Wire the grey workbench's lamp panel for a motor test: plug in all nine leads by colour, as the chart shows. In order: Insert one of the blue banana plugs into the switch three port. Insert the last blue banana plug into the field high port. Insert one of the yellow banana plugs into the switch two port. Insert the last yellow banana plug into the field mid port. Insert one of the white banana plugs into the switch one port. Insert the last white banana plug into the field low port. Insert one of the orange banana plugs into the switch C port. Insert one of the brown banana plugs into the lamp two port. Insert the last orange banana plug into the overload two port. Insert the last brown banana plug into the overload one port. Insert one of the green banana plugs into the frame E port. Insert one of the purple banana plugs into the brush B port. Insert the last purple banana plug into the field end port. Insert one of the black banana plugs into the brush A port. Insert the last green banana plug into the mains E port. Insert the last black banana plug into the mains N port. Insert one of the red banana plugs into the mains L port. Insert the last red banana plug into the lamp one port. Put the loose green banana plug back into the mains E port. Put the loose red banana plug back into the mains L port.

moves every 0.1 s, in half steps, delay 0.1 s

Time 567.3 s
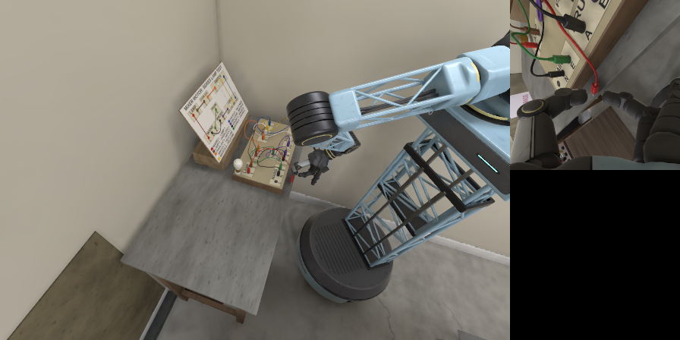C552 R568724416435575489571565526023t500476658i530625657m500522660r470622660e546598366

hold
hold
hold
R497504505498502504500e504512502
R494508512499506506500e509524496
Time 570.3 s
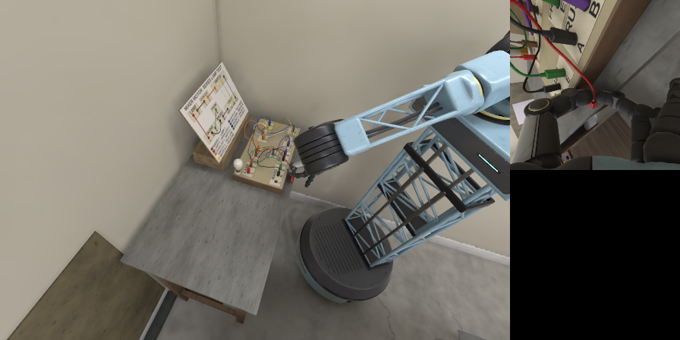C552 R563730420431572492569569520000t500485658i530622659m500509660r470619662e553611353

Rt500505497i500492506m500493496r500493506
Rt500504498i500492506m500495497r500495504
Ri500492506r500497502
Ri500492505m500494497
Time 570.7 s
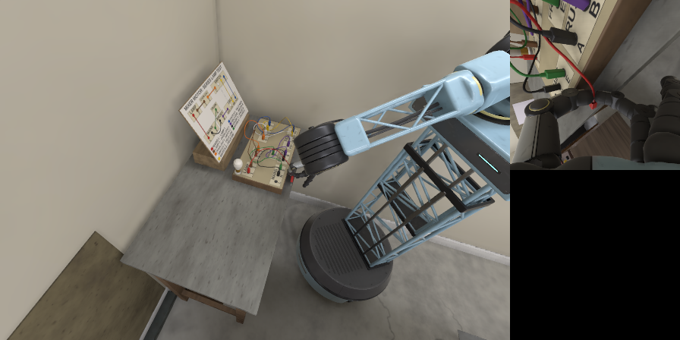C552 R563730419431572492569569520000t500486658i530613666m500509660r470611669e553611354

Ri500492505r500498501
Ri500492505r500498501
Ri500492505r500497502
Ri500492504r500495503
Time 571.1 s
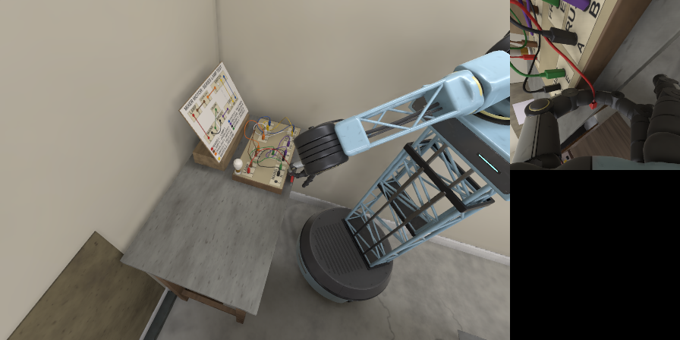C552 R563730419431572492569569520000t500486658i530603672m500509660r470607670e553611354

hold
R504494500
R511488501i500496501r500498501
R517480502
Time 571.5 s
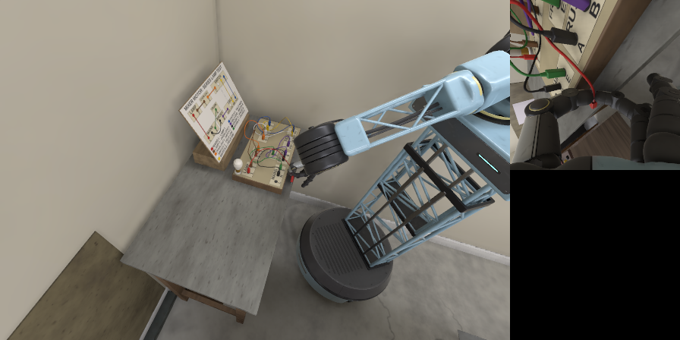C552 R564729420431572492569569520000t500486658i530597675m500509660r470603673e553611353

R521474502
R520458501r500498501
R515446501e491478500
R511446501e490476497
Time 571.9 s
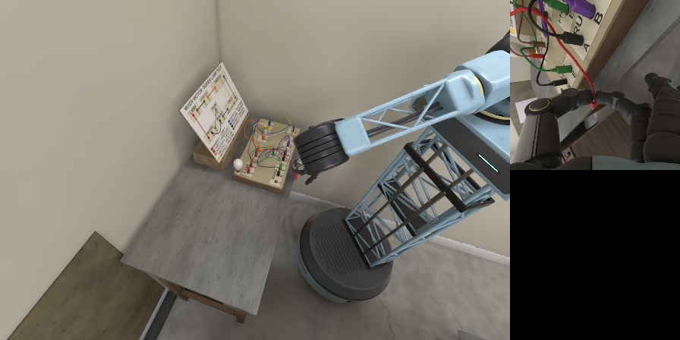C552 R568721420431572492569569520000t500486658i530594676m500509660r470601674e552608353

R508458502i500501500m500493496r500498501e493482501
R504476500t500506497m500491495
Rt500505497i500500501m500493496
Rt500504498m500494497r500498500
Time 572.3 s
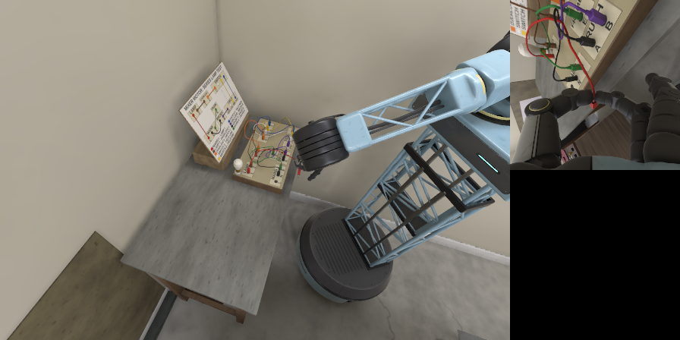C552 R569715420431572492569569520000t500486658i530595676m500509660r470600675e551605352

hold
Rr500498501
Rr500497501
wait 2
R500496500498502495500
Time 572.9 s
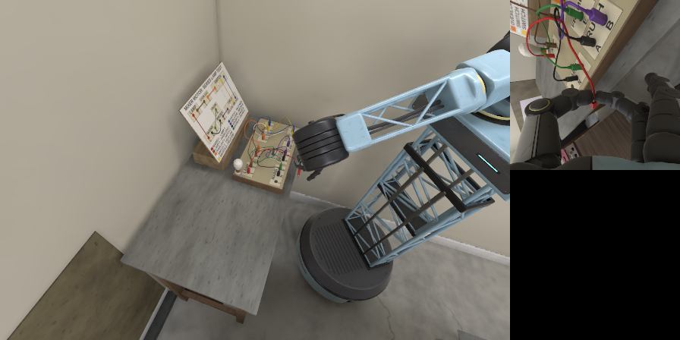C552 R568715420431572492569569520000t500486658i530594677m500509660r470595676e551606352

R501490498496506489500
R498482495494514481500m500493497
R499476493490520470500m500494497
R496466491488526462500m500493497e484394447
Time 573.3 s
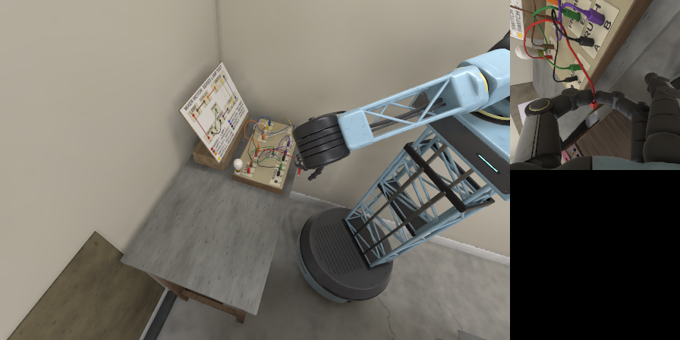C552 R569713419437577494576563513000t500486658i530594677m500509660r470595676e548595349

R496462491488528458500t500506497i500501499m500491495
R497458487493530456500m500490494
R498456490498530456500t500508496m500488493
R497454487503528454500t500508495m500487492
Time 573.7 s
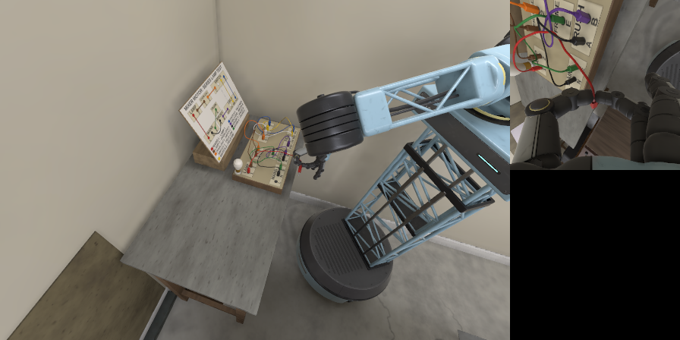C552 R569706417461592498592539493000t500486658i530595676m500509660r470595676e546570339

R496452487507524454500
R492450485515518456500i500499500
R487450487523512463500
R483452485531506466500m500487493
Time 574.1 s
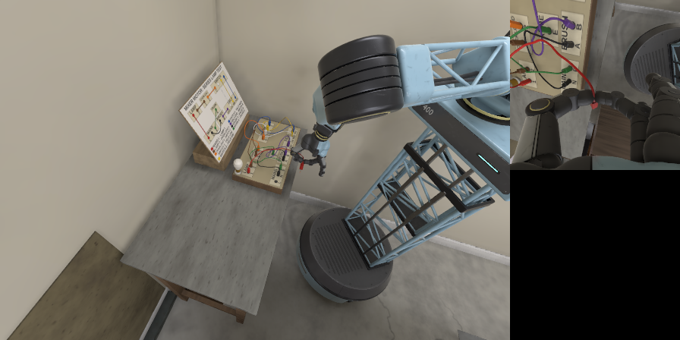C552 R569697415489599509597513481000t500486658i530595676m500509659r470595676e551543331

R480456483534500472500
R477458484539494477500
R475462483542490483500
R466464478541488489500
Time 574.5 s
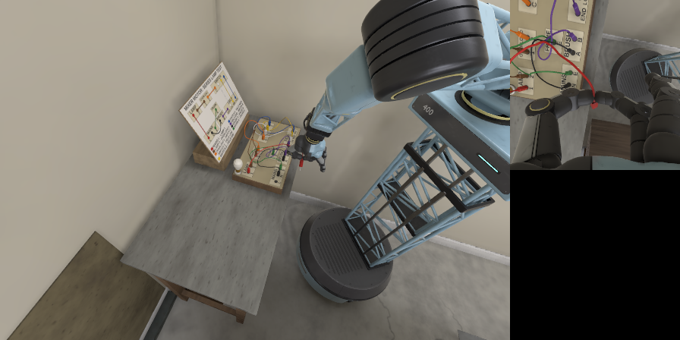C552 R566688412505594533599500483000t500486658i530594676m500509659r470595676e559527322

R458468477541488494500
R445476477539490497500
R436492476538492499500
R430516478537496498500
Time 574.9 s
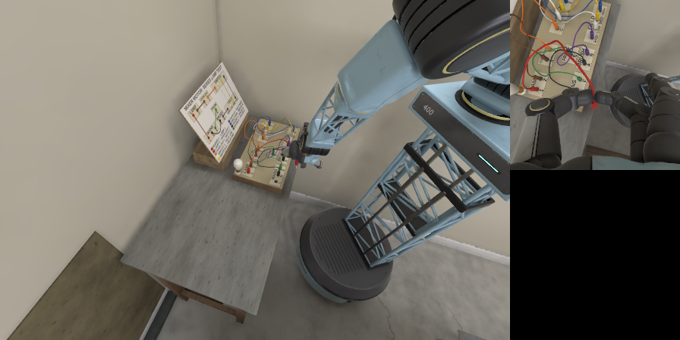C552 R556682408504582557600501492000t500486658i530594676m500509659r470595676e561519325

R437540484538498497500
R448558492538496495500
R462566499538492495500e486632461
R478566500533490497500
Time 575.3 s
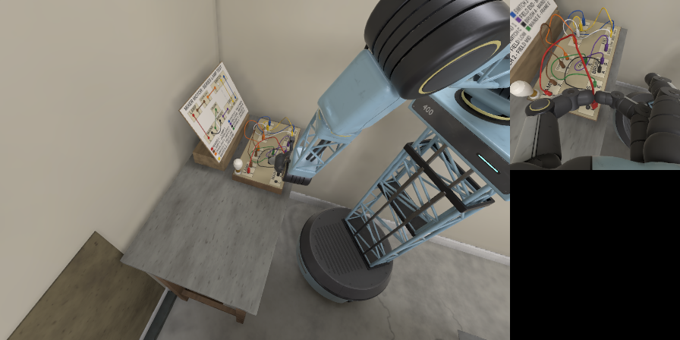C552 R544690406503564577600501495000t500486658i530594676m500509659r470595676e556538322

R488562501526490497500
R495554502516492499500
R497546501t500507496m500489494
R497530501502498501500t500504498i500500501m500493497r500499501
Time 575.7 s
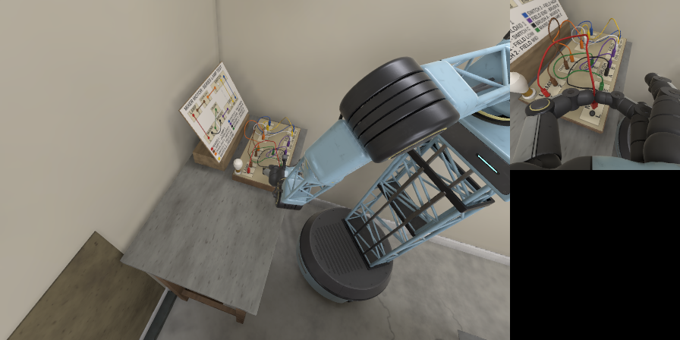C552 R541701406500551586600500500000t500486658i530594676m500509659r470595676e557557317

R500520500m500494497
hold
hold
hold
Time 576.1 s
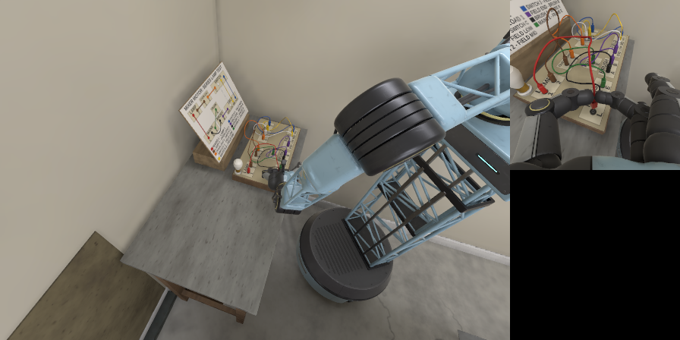C552 R541705406499551586600500501000t500486658i530594677m500509660r470594677e557559316

hold
hold
R500508500
R501516503497500501500
R501522503
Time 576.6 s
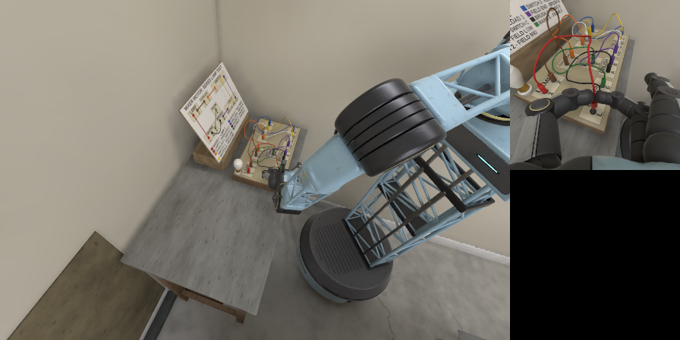C552 R541706406499551586600500501000t500486658i530594677m500509660r470594677e556561317

R499520502497500501500
R500518500
R500514500
R500512500
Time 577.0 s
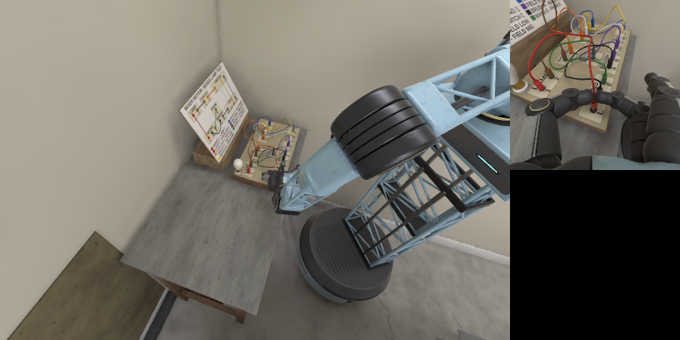C552 R541710407499552585600501500000t500486658i530594677m500509660r470594677e556564317

R500508500
R500504500
R500502500
hold
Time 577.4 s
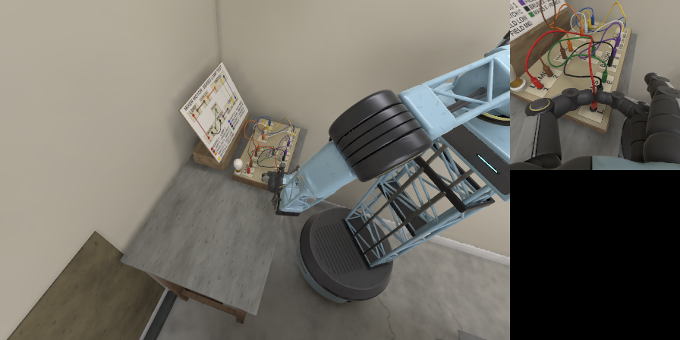C552 R541711407499552585600501501000t500486658i530594677m500509660r470594677e556565317

Ri500500499m500493496r500501499
Rt500505497m500491495
Rt500506497m500490495
Rt500507496m500489494
Rt500508496m500488493
Rt500509495i500501500m500486492
R500506500t500513492m500479487r500501500
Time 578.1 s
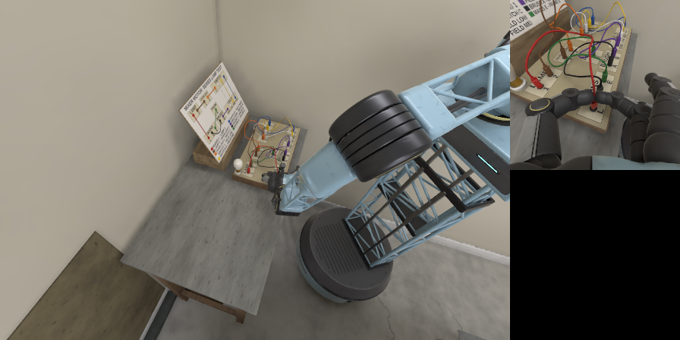C552 R541711407499552585600501501000t500486658i530594676m500509660r470595676e556565317

R500510500m500479486
R500514500t500514492m500479486r500500501
R500516500r500499500
R502512501
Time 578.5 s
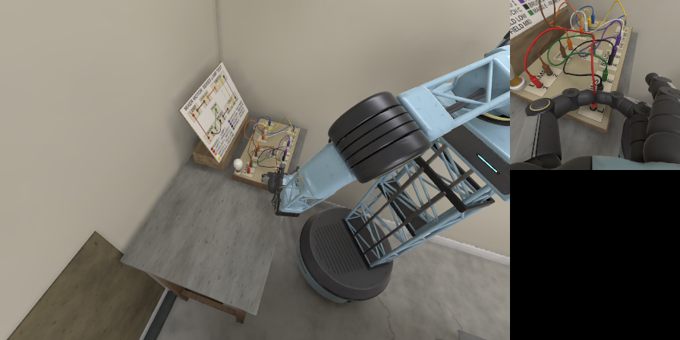C552 R541713407499552585600501501000t500487657i530595676m500508659r470596676e556567318

R502508501r500499500
hold
hold
hold
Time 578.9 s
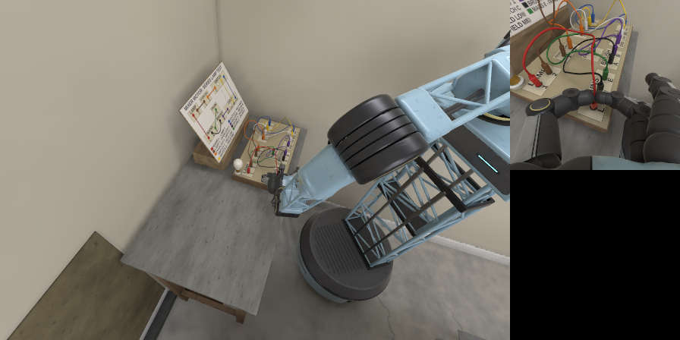C552 R541714406499552585600501501000t500487657i530595676m500508659r470595676e556567318

R502510501
R502514501
R500518500
R500520500
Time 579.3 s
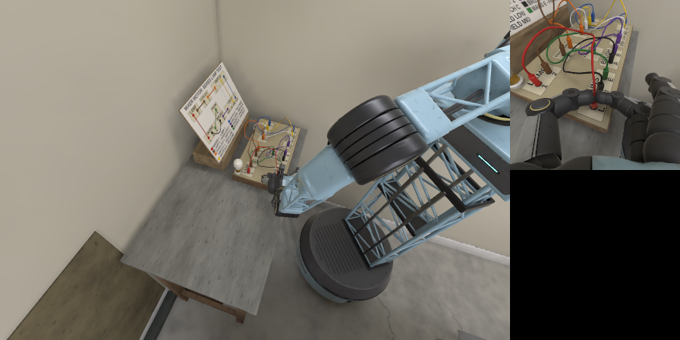C552 R541715406499552585600501501000t500487657i530595676m500508659r470595676e556568318

hold
hold
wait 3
Rt500510494i500502499m500483489r500503499
R500510500t500497498i500514493m500499496r500514493
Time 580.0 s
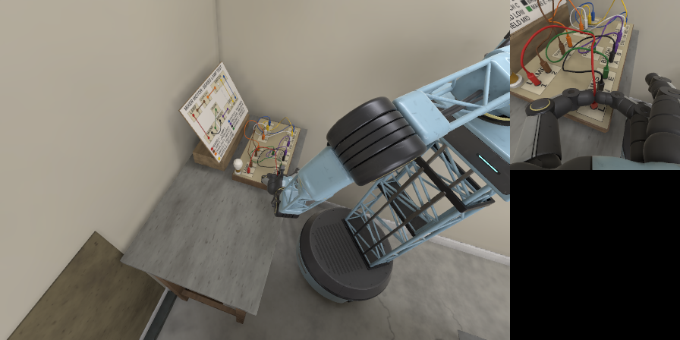C552 R541715407499552585600501500000t500487657i530595676m500509659r470595676e556568318

R500508500t500482502i500517491m500519501r500521487
R500504500t500479502i500521487m500525502r500524484
R501500498t500478502i500516489m500528503
R501492498t500487500i500513490m500516501r500510492
